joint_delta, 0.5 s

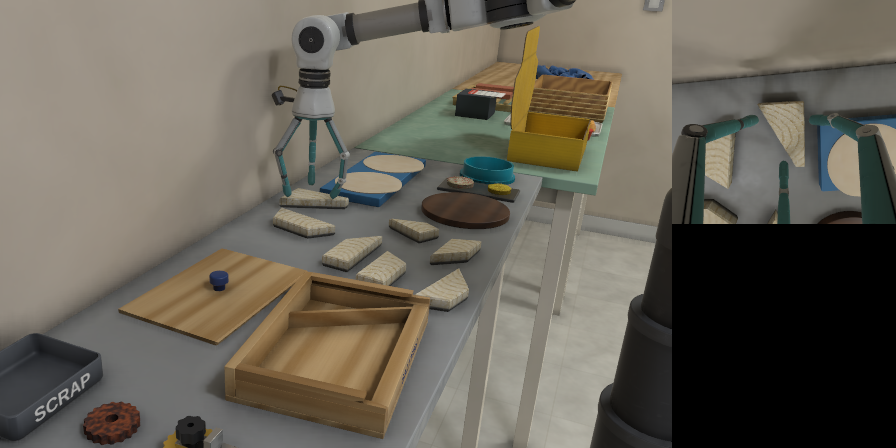R joints 72 36 -84 50 -99 76 -43, 666 -285 39, 0 0 -100, -55 -84 0, 88, tips 0 -51 200, 44 25 200, -44 25 200. Torso joints 483. Base. Camera 96 818 463, 39 -84 -37, -90 -43 4

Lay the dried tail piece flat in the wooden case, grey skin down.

R493498496499494491508500t500500500i500500500m500500500 B500500500
